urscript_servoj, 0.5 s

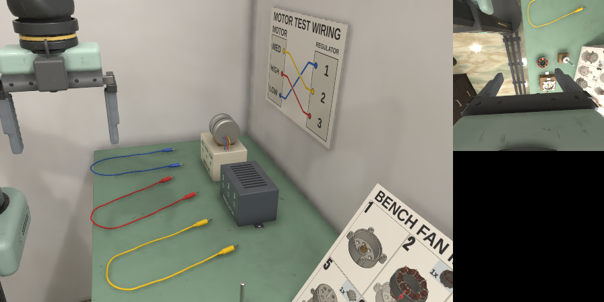R joints 31 -21 -91 97 -22 83 -120, -290 -268 398, 0 0 -100, 0 -100 0, 110. Torso joints 545. Camera -796 -330 606, 86 -28 -43, -30 -95 2
servoj([0.5436, -0.3750, -1.5871, 1.6909, -0.3786, 1.4524, -2.0857])
rq_move(0)
set_torso([0.545])

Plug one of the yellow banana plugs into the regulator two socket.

servoj([0.5990, -0.3510, -1.5264, 1.7062, -0.3420, 1.4171, -2.0597])
